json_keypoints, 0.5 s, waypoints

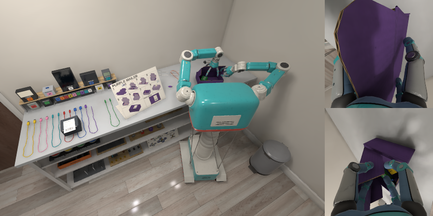R 471 -174 128, 62 32 -72, -67 70 -27, 36, tips 0 -25 123, 25 0 123, 0 25 123, -30 0 123. L 468 -51 158, 21 -1 -98, 74 65 15, 126, tips 0 73 123, 73 0 123, 0 -72 123, -73 0 123. Base. Camera -757 461 973, 68 -3 -73, -4 -100 0
{"right": {"points": [396.2, -212.1, 213.9, 489.4, -193.5, 135.4, 451.9, -154.3, 120.5], "thumb": [0.0, -24.8, 123.4], "index": [24.9, 0.0, 123.1], "middle": [0.0, 24.8, 123.1], "ring": [-29.9, 0.0, 122.9]}, "left": {"points": [442.8, -49.8, 275.2, 522.6, -3.8, 169.1, 413.8, -98.7, 146.7], "thumb": [0.0, 72.8, 123.1], "index": [72.7, 0.0, 123.3], "middle": [0.0, -72.3, 122.8], "ring": [-73.3, 0.0, 123.1]}, "base": [0.0, 0.0, 0.000]}

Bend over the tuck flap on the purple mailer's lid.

{"right": {"points": [375.7, -209.8, 216.8, 464.4, -192.3, 133.0, 426.1, -153.2, 119.6], "thumb": [0.0, -25.2, 123.2], "index": [25.5, 0.0, 122.9], "middle": [0.0, 24.7, 122.9], "ring": [-25.5, 0.0, 123.5]}, "left": {"points": [442.0, -50.0, 274.5, 522.4, -4.0, 168.8, 413.6, -98.8, 145.9], "thumb": [0.0, 72.7, 123.5], "index": [72.5, 0.0, 123.4], "middle": [0.0, -72.4, 122.7], "ring": [-72.7, 0.0, 123.5]}, "base": [-0.1, 0.0, 0.001]}
